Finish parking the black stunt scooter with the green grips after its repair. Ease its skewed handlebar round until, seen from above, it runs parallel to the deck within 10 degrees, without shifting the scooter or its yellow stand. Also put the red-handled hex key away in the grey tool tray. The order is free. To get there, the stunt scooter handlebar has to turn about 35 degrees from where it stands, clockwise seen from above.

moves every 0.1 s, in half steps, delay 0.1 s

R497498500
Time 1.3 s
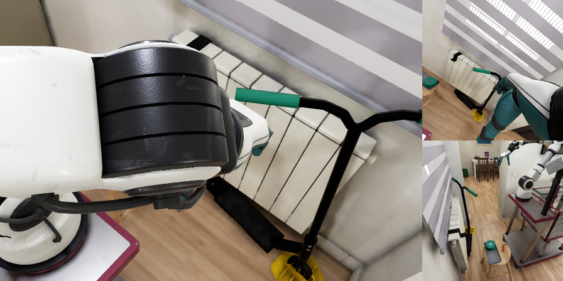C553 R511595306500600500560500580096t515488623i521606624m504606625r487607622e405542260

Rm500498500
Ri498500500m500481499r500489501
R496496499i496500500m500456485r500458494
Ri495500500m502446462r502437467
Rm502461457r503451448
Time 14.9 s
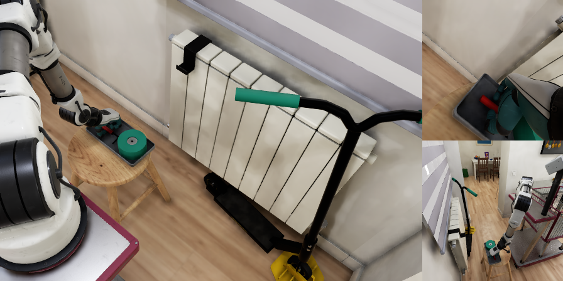C553 R437774448506600494556501583013t517527606i517566608m507543574r490540566e407629414

R500478500
R500458497
R500436497
R498422499t499494500i499506500
R500404500t498486506i498517508
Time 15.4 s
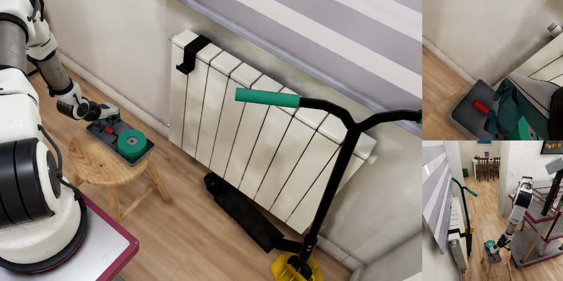C553 R436762448506600495556501583015t517526606i517568608m507544574r490540566e407617413

R504394498t499482513i498525517
R516392492499502502500t499475516i499529514
R530392487499504502500t499475510
R543400482499504504500t502482503
R553406480498506506500t500492499i500504499
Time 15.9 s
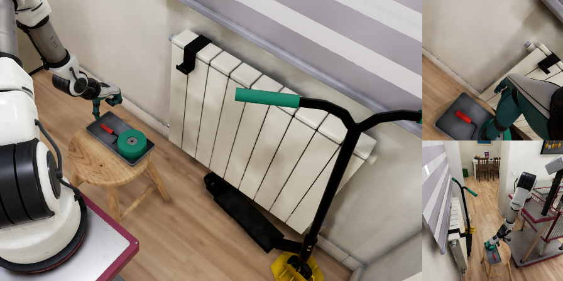C553 R442735446504600494557502582067t516491624i515603624m507544574r490540566e413589408

R560408477497506508500t499496499
R561408476496506509500
R561410476496506512500
R562408474496508512500
R563410472496508512500
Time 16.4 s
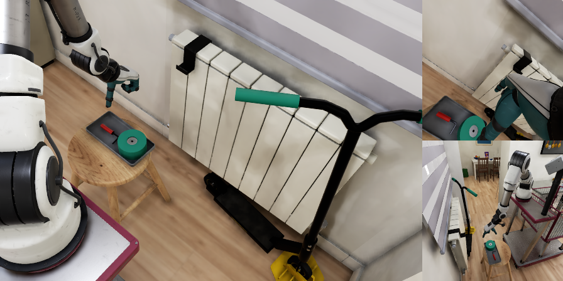C553 R458710440495599491562510578073t515487623i515606624m507544574r490540566e432564398

R562414474496508512500
R566416472497508510500
R570416470497508510500
R570420470498508509500
R571424468501508506500
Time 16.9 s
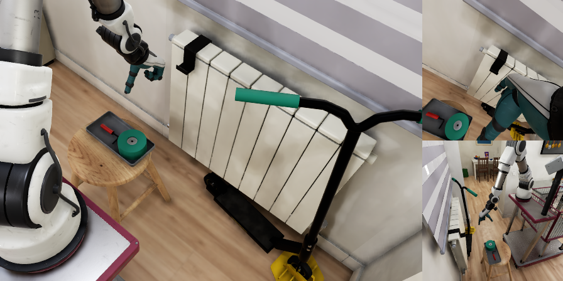C553 R476688433484598490566518573073t515487623i515606624m506544574r490540566e449546380

R574424465502508504500
R574428465502508501500
R576432465504508498500
R578432463505508496500
R579436462505508494500
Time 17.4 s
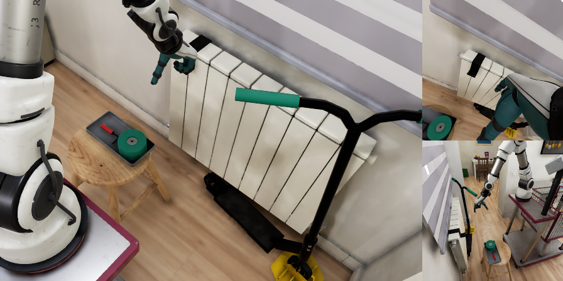C553 R497669423483598495571516568073t515487623i515606624m506544574r490540566e457535362

R580436460504508491500
R581442458504506491500
R583442460506506492500
R583446460504506491500
R584448458506506489500
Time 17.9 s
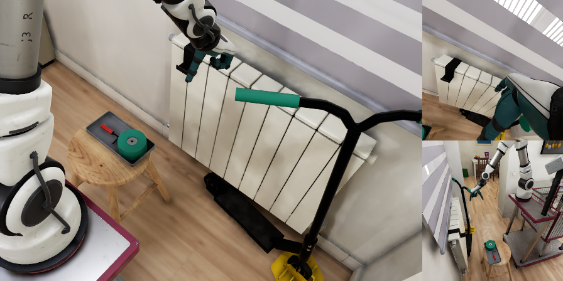C553 R520654413490600500576507564073t515487623i515606624m506544574r490540566e462529347

R581452458504506491500
R577454460503506492500
R569460464503504492500
R561466468504504495500
R555472474
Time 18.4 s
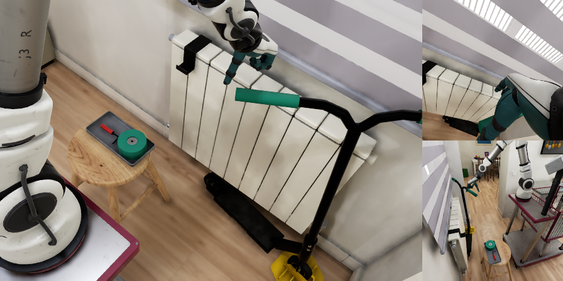C553 R541643403497600504579500561073t515487623i515606624m506544574r490540566e468528336

R544476478501502498500
R534480481
R525484486
R513490492
hold
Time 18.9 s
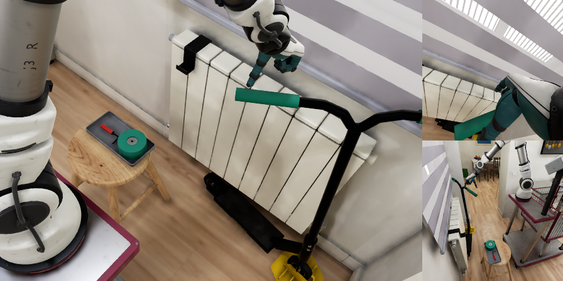C553 R550639399497600505580499560073t515487623i515606624m506544574r490540566e471528332

hold
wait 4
R494498501
hold
hold
R498496499
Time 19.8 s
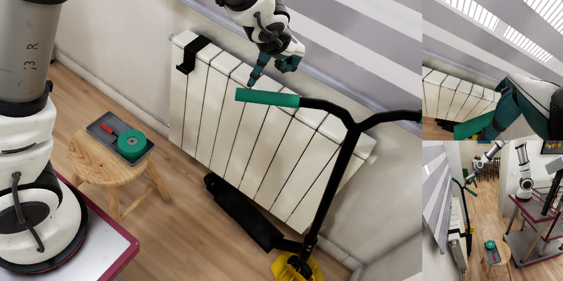C553 R550639399497600505580499560073t515487623i515606624m506544574r490540566e471528332

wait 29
R496510495
R498526489500502500500
R498538486500504500500
R500542487501504498500
R500542490501510498500
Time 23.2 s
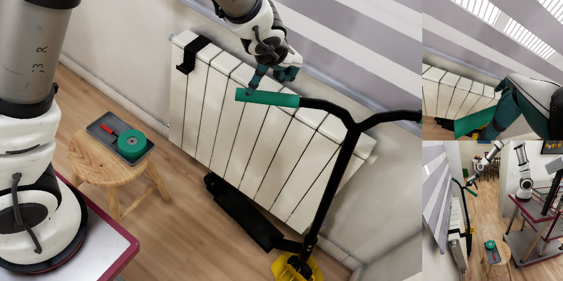C553 R550647396498600505581499558073t515487623i515606624m506544574r490540566e476530333

R500540490501516498500
R499532494502514497500
R502526494501512496500
R501514496502520497500
R494502501502526497500
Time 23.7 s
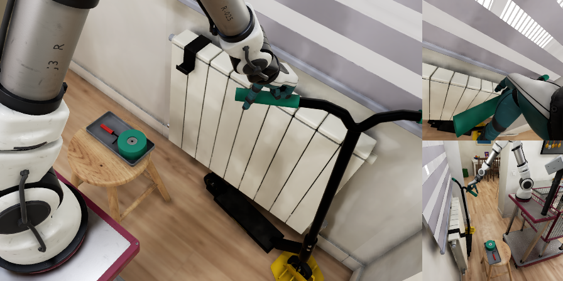C553 R551656395501600507589496545073t515487623i515606624m506544574r490540566e478532340

R496496499502530497500
R496496499502532497500
R496496499502532494500
R497496500502530494500
R500498507502524497500
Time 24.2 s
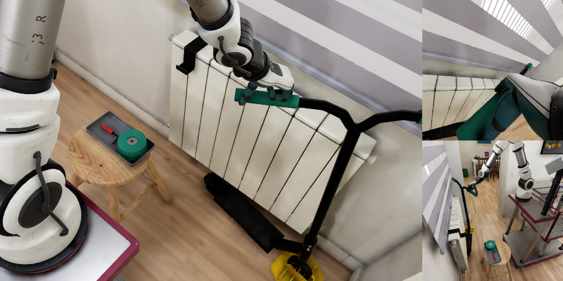C553 R551656395506599509598492519073t512487622i517606624m506544574r490540566e465534356

R501500518501518498500
R504502528500518497500t507502501
R506502532501520496500t509502502
R506504535502520497500t510502502i496499500
R509502534504522495500t511502502e415592626
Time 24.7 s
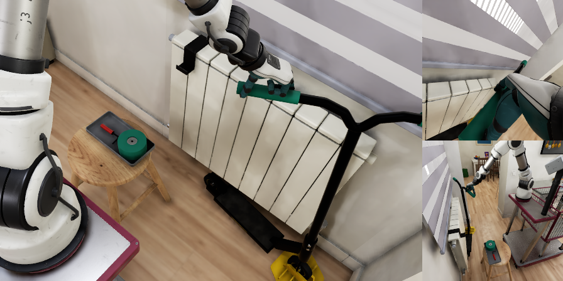C553 R553657402509599509600491503074t510487622i518606624m506544574r490540566e452544377

R511500536504522495500t511503502i495498500e409616632
R511500536504522495500t512503502e420624617
R513500532502522497500t511503502i494498500e438622596
R514500531502524497500t511503501e453618580
R516500532502524494500t511503501i494498499e464614568
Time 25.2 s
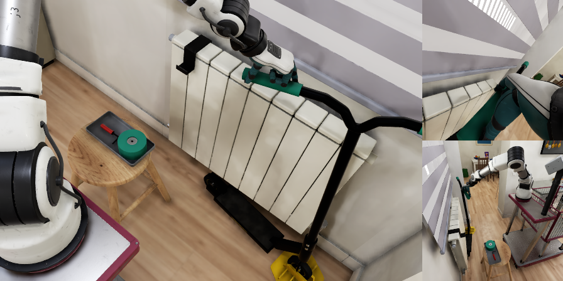C553 R557657412513599509598489486073t513487623i517607623m506544574r490540566e435572403

R516500529502524494500i494496500e476604555
R517498528502524497500t511504502e486600545
R518498529502524497500i495496501e496594539
R521498528502524497500i496495501e503586532
R521498526504522498500i496493501e511576526
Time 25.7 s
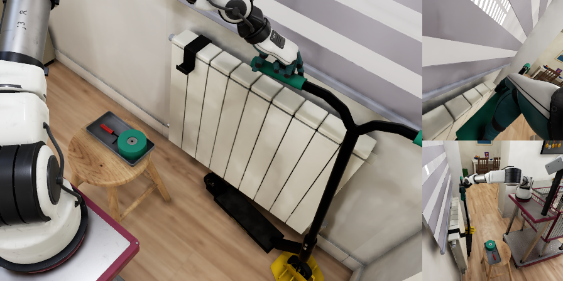C553 R562658421517598508594486469073t516487623i515606624m506544574r490540566e433594413

R517498520504520498500t509505501i496492501e513562520
R514498515502516497500t509505502i496492502
R507498508i496490502
R500498503501506498500i497489503
Ri497488502
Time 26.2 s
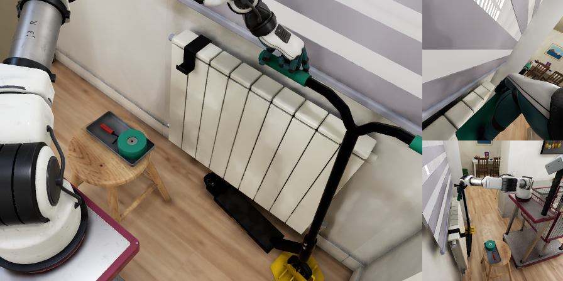C553 R566657424519598508591486461073t516486622i515604624m506544574r490540566e435602416

Rt508507502i497488502
Ri497488502
hold
hold
R497498498500496500500t509507502
